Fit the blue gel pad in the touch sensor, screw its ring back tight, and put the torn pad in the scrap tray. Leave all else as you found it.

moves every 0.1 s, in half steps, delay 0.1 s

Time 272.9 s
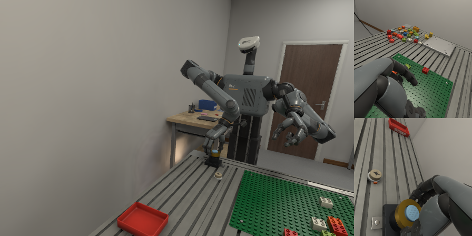C513 R548589465501600500403501474049t515512624i526579625m506576624r487540560e519494524 L602555420434573486464486592027t516484623i526424625m506456575r487460566e694563486

R495498496501606502500t504515499i500496500m500494499
R495498494501606502500t504514499i500497500m500495499r500501498
R494500494501608502500r500501499
R494498494499608502500t505519497i500495499m500494498r500501499
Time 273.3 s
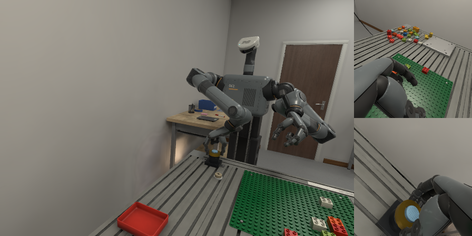C513 R548589465500600500415500552050t515511624i526579625m506577625r487542557e527506518 L602555420434573486464486592027t516484623i526424625m506456575r487460566e694563486

R493498496499608502500t505522497i499493499m500492498e523538486
R493498496500608500500t505523496m500490497e515530492
R491498495500608500500i499492499e499536504
R490498497500608500500t505521497
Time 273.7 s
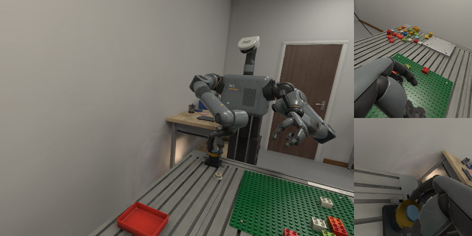C513 R549589465500600500470500595049t515513623i527580625m506578625r486542557e530512516 L602555420434573486464486592027t516484623i526424625m506456575r487460566e694563486

R490496497500606500500t505520497
R490496497502606501500
R490494499500608500500
R490494499500610500500
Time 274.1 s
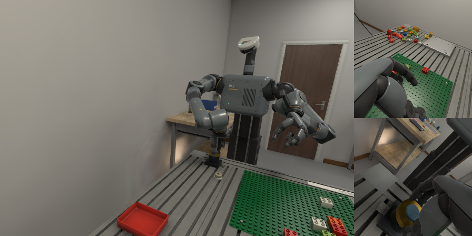C513 R549589465499600500557500582049t516514623i527580625m506578625r486542557e521521522 L602555420434573486464485592027t516484623i526424625m506456575r487460566e694563486

R492494500500608500500
R492492500500608500500
R493492502501608498500e426510586
R493492502499608498500t504520497i499489499m500487497e433506590 Le505494497
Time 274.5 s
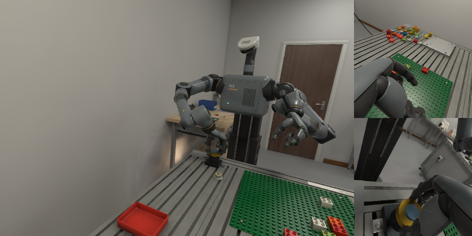C513 R548590464499600501599501515049t517514623i527581625m506579625r486542557e505524538 L602556420434573486464485592027t516484623i526424625m506456575r487460566e694563486

R495490503499608498500t503516498i499491499m500489498
R497492503500606500500t501506500i500496500m500496500
R499492502500602500500t499499500i500501500m500501500
R499492502499566498500t499499500
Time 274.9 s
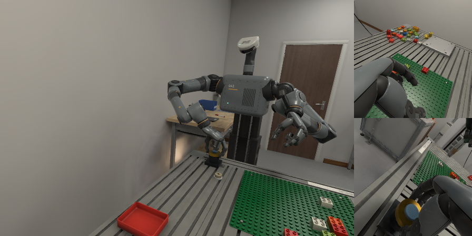C513 R547589464499600501580502440051t517513624i527582625m506580626r486542557e495519553 L601555420434573486464486592027t516484623i526424625m506456575r487460566e695562486

Rt500498500i500502500m500502500
R499500498498468499500t500498500i500502500e506530494
R497502497498420499500t500494500i500505500m500505499r500500501 L501500498
R499502498498398499500t500493500i501506500m500507499r500499505
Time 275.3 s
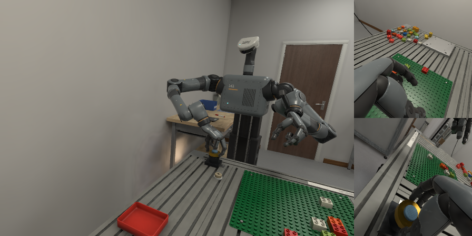C513 R547589465499600500589501455057t517511624i527585625m506583625r486542557e497523552 L602555420434573486464486592027t516484623i526424625m506456575r487460566e695562486

R501500498498394499500i500503500m500506499r500498506
R500500500498394499500m500503500r500498507
R500500500499394502500r500499505
R500502500499392502500 L499500502
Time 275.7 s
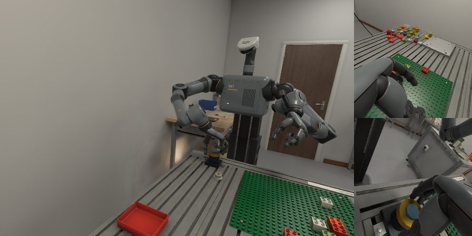C513 R547589465501600499597499524067t517505624i527588625m506589625r487540564e505526539 L602555420434574486464486592027t516484623i526424625m506456575r487460566e695562486

R500502500499394502500r500500502
R500502500499394502500
R500500500499394504500
R500500500499394504500
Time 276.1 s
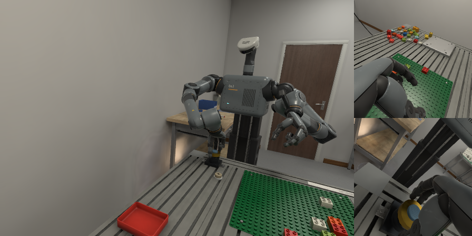C513 R547589465501600500540500592067t517505624i527588625m506589625r487540567e524522521 L601555420434574486464486592027t516484623i526424625m506456575r487460566e695562486

R498500499499394504500
R498500501498394501500
R498500501498392501500
R498500501498394501500
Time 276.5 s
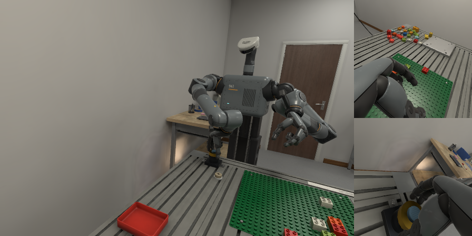C513 R548589465501600500470501595067t517505624i527588625m506589625r487540567e529516517 L602555420434573486464486592027t516484623i526424625m506456575r487460566e695562486

R498500501499394502500
R498500501499396502500
R500500500498396499500
R499500502498394499500
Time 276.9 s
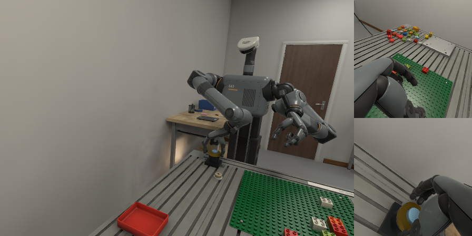C513 R547589464500600500410500543067t517505624i527588625m506589625r487540567e527505518 L602555420434573486464485592027t516484623i526424625m506456575r487460566e695562486

R499498502500394500500
R499498502500396500500
R501498502498396499500
R501500502499396498500
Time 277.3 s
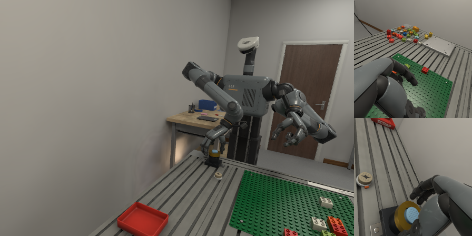C513 R547589464500600500407500464067t517505624i527588625m506589625r487540567e519494524 L602555420434573486464486592027t516484623i526424625m506456575r487460566e695562486

R500500500501396498500t500501500i500499500m500498500
R500500500501396498500t500506500i499494500m500493500
R500498500499398498500t500511500i499489500m500488500
R500498500497432497500t500503500i500498500m500497500
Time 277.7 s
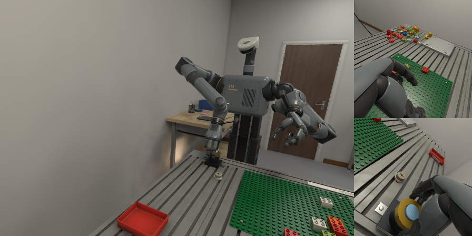C513 R548589465499600501462500407060t517508624i527585625m506584625r487540567e509488536 L601555420434573486464486592027t516484623i526424625m506456575r487460566e695562486

R498498499499476498500t501511499i500495500m500495499r500500499
R498500499501496498500t502524496i499488499m500490497r500500497
Rt503537490i499481497m500483495
Rt503535491r500500497
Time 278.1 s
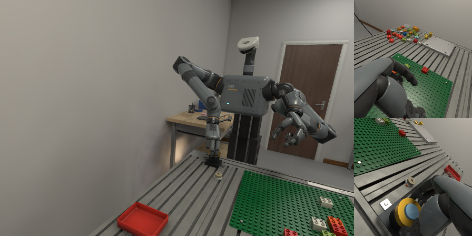C513 R547589465500600500483500401049t517515623i527582625m506578624r487540565e505486542 L601555420434573486464486592027t516484623i526424625m506456575r487460566e695562486

R501500498500504500500t504535491i498479497m500483496r500500497
R501500498500538500500t504531492i498481497m500485496r500500497
R499500498502580501500t504528494i499484498m500487497r500500497e526514458
R501500498501602502500t504523496i499487498m500491498r500500497
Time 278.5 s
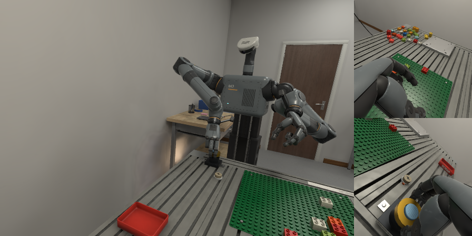C513 R547589465501600500455501411047t516515624i527581625m506577624r487540561e508488537 L601555420434574486464486592027t516484623i526424625m506456575r487460566e695562486

R499500498501608502500t503518497i499490499m500494499
R497500495501606502500t503514498i499492499m500496499r500501498
R497500495501608502500t503512499i500494500m500497500
R495500494499608502500t504513499m500498500r500501499
